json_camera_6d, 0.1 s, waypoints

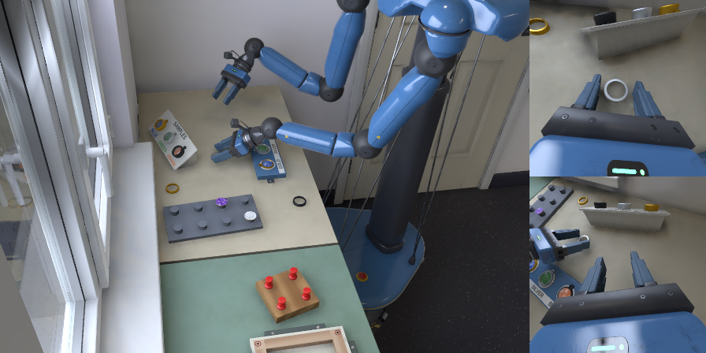R -159 -286 2030, -54 84 -8, -76 -45 47, 45. L -165 -83 1945, -85 35 40, 9 -65 76, 57. Base. Camera 1238, 4 -75 -65
{"right": {"position": [-0.159, -0.286, 2.030], "rotation": [-0.354, -0.316, -0.880, -0.763, -0.447, 0.467], "gripper": 0.045}, "left": {"position": [-0.165, -0.083, 1.945], "rotation": [-0.524, -0.676, -0.519, 0.089, -0.649, 0.756], "gripper": 0.057}, "base": [0.000, 0.000, 0.000]}

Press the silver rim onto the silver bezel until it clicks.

{"right": {"position": [-0.159, -0.286, 2.030], "rotation": [-0.351, -0.309, -0.884, -0.770, -0.441, 0.461], "gripper": 0.045}, "left": {"position": [-0.165, -0.082, 1.945], "rotation": [-0.524, -0.678, -0.515, 0.095, -0.648, 0.756], "gripper": 0.004}, "base": [0.000, 0.001, 0.000]}
